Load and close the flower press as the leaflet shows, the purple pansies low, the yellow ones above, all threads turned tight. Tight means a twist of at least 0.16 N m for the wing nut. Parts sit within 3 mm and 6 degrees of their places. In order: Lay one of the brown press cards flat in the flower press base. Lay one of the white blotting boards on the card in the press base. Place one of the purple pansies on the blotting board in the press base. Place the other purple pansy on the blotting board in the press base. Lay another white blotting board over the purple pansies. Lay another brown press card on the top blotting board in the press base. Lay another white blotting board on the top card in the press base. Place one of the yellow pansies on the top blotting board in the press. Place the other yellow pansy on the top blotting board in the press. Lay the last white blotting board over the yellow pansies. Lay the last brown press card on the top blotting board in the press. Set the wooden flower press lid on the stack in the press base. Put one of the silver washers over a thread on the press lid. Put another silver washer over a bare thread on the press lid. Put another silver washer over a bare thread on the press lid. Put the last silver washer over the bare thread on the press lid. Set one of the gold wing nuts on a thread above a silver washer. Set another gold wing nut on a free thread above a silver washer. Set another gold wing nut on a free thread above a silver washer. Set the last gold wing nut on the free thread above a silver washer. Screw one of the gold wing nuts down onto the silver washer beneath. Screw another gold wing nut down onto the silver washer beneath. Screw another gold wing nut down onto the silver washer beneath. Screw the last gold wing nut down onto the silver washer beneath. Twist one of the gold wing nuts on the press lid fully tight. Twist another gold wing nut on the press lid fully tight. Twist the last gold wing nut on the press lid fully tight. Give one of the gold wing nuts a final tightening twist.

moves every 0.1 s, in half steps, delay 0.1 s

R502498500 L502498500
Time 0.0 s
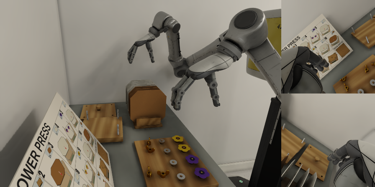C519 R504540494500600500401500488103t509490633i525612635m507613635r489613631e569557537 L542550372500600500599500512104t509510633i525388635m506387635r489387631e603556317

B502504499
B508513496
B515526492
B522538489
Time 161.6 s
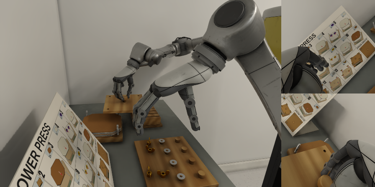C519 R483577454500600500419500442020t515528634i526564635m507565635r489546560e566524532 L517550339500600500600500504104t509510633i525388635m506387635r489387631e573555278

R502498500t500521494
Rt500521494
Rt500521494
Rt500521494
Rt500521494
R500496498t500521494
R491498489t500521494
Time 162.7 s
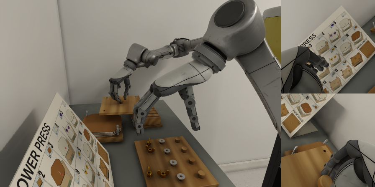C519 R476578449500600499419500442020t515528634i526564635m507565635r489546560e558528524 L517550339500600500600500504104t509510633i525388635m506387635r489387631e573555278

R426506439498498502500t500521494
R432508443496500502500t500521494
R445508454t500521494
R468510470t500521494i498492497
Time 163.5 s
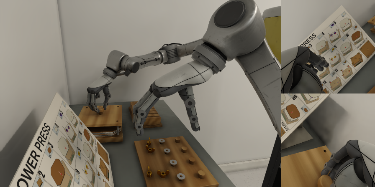C519 R458584434500600498419498441020t515528634i525564635m507565635r489546560e546532508 L517550339500600500600500504104t509510633i525388635m506387635r489387631e573555278

Rt499521494
Rt499521494
R502498500500498500500t499521494
R502500500500496500500t499521494i499492497
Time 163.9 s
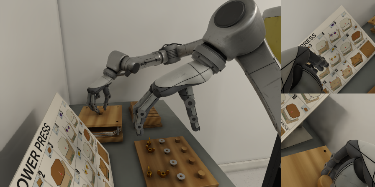C519 R457584434500600497419498441020t515528634i525564635m507565635r489546560e546532508 L517550339500600500600500504104t509510633i525388635m506387635r489387631e573555278

R502500500t499521493
R502502500t499521493
R502504500t499521494m499488494
R504506500t499521494
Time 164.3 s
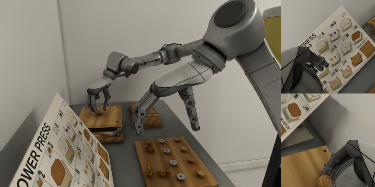C519 R457586434500600497420498440020t515528633i526564635m507565635r489546560e546533507 L517550339500600500600500504104t509510633i525388635m506387635r489387631e573555278

R504508500t499521494
R502508500t499521494
R502508500t499521494
R502508500t499521494
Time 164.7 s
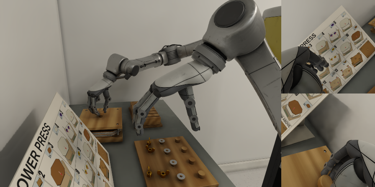C519 R457588434500600497420498440020t515528634i526564635m506565635r489546560e546534507 L517550339500600500600500504104t509510633i525388635m506387635r489387631e573555278

R504508500t498521494
R502506500t498521494
R502504500t498521494
R502502500t498521494
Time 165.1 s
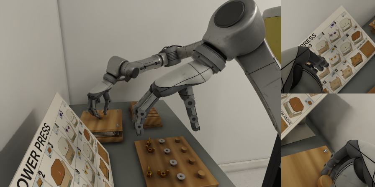C519 R457590434500600497420498440020t515528634i526564635m506565635r489546560e546535507 L517550339500600500600500504104t509510633i525388635m506387635r489387631e573555278

Rt498521494
Rt498521494
Rt498521494
Rt498521494
R502498502t498516496i499494498m500491496
Rt499506499i500498500m500497499
Rt500499500i500501500m500501500
hold
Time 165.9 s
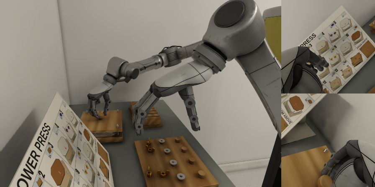C519 R457591434500600497420498440024t514526634i526565635m507566635r489546560e546536507 L517550339500600500600500504104t509510633i525388635m506387635r489387631e573555278

Ri500501500m500501500
Rt500499500i500501500
Rt500497500i500503500m500503500
Rt499494500i500509500m500509500r500499503
Rt499495500i500510500m500510500r500499506
Rt500499500i500508500r500499506
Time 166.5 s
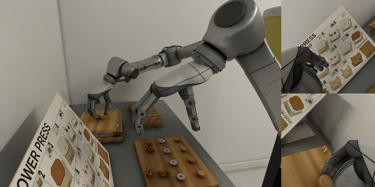C519 R457591434500600497420498440037t514521634i526574635m507575635r489545563e546536507 L517550339500600500600500504104t509510633i525388635m506387635r489387631e573555278

Rt500502500r500499506
Rt500503500r500498505
hold
hold
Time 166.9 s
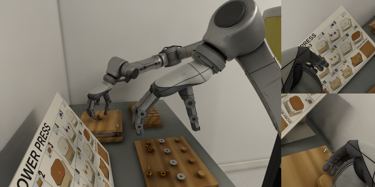C519 R457591434500600497420498440038t514523634i526578635m507578636r489543570e546536507 L517550339500600500600500504104t509510633i525388635m506387635r489387631e573555278

R502494500r500500501
R502488500e494490498
R502478500e494482502
R504468500
R504462500
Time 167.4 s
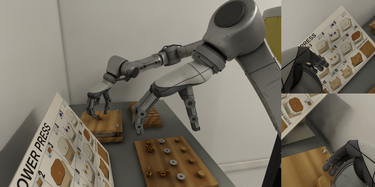C519 R457588434500600497420498440038t514523634i526578635m507578636r489543571e546533508 L517550339500600500600500504104t509510633i525388635m506387635r489387631e573555278

R502460500
R500462500
R502472500
R504484500
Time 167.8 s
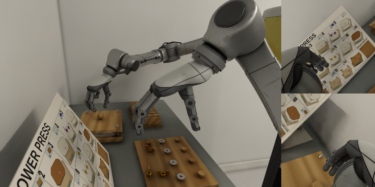C519 R457580434500600497420498440038t514523634i526578635m507578636r489543571e545529509 L517550339500600500600500504104t509510633i525388635m506387635r489387631e573555278

R502492500
hold
hold
hold
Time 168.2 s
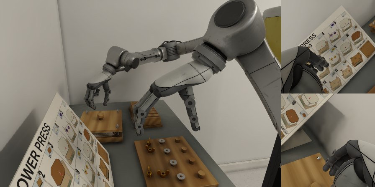C519 R457579434500600497420498440038t514523634i526578635m507578636r489543571e545529509 L517550339500600500600500504104t509510633i525388635m506387635r489387631e573555278

R520500495500494502500t500503500i500497500m500496500
R539502487500488502500t501504500i500495500m500495500
R563504478500480500500
R580508470500474500500t499500500i500499500m500499500
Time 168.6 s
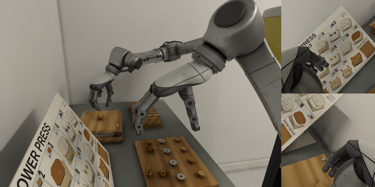C519 R464580432499600498425498433030t515527634i526573635m507573636r489543571e547530511 L517550339500600500600500504104t509510633i525388635m506387635r489387631e573555278

R596512465500468500500t500505499i499497499m500497499r500500499
R604516463502464500500t500499500i500499500m501500500r500500501
R605518460502462498500t500499500i500501500m500499500r500500501
R607522460500462498500t500505499i500498500m500498499r500500499
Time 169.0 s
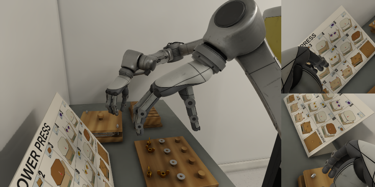C519 R485583424499600499444498417029t515527634i526572635m507572635r489543572e552532516 L517550339500600500600500504104t509510633i525388635m506387635r489387631e573555278

R605524460500464498500t500500501i500501500m500501500r500500499
R605526460500464498500t500500501i499500500m500501500
R605530460500462500500i500501501m500502501r500500501e504510498
R603532461502462500500
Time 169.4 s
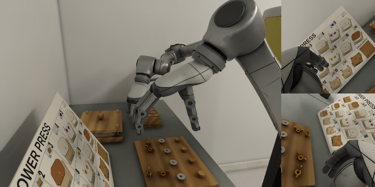C519 R507589415499600499468499405028t515528634i525573635m507572635r489543571e555534518 L517550339500600500600500504104t509510633i525388635m506387635r489387631e573555278

R594532465502466498500
R584532470500470498500
R561524478500478498500
R541514485500486498500
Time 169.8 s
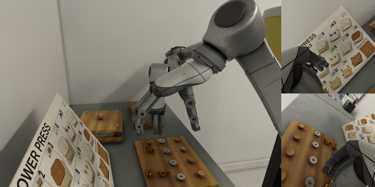C519 R523595409499600500489500401028t515528634i526572636m507573636r489543572e555538516 L517550339500600500600500504104t509510633i525388635m506387635r489387631e573555278

R520506493
R508502497500498500500
hold
hold
R498510504
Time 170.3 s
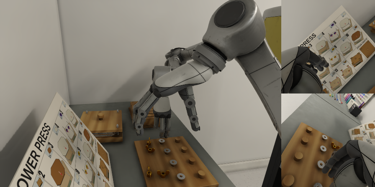C519 R526597408500600500492500400028t515528634i526572636m507573636r489543572e555539516 L517550339500600500600500504104t509510633i525388635m506387635r489387631e573555278

R496524504
R498536504
R498540502
R500534502
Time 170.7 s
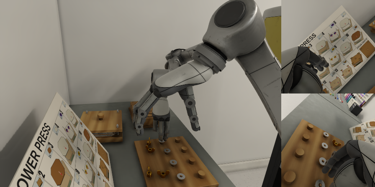C519 R525602409500600500492500400028t515528634i526572636m507573636r489543572e557542515 L517550339500600500600500504104t509510633i525388635m506387635r489387631e573555278

R502526500
R504514500
hold
hold
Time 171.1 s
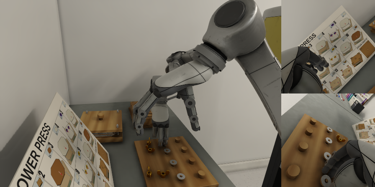C519 R525607409500600500492500400028t515528634i526572636m507573636r489543572e558544515 L517550339500600500600500504104t509510633i525388635m506387635r489387631e573555278

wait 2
Rt500503500i500496500m500498500
Rt501506500i500493500m500494500
Ri500493499
Rt501505500i500492499m500494500
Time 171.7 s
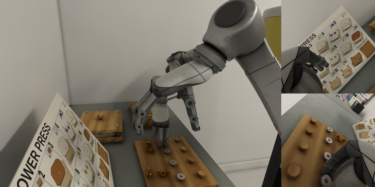C519 R525607409500600500492500400020t515532634i526567636m507569636r489543572e558544515 L517550339500600500600500504104t509510633i525388635m506387635r489387631e573555278

Rt500501499i500497499m500499499
Rt501506498m500497498r500500499
Rt501511497i499497499m500496498r500500497
Rt501513496i499495498m500495498
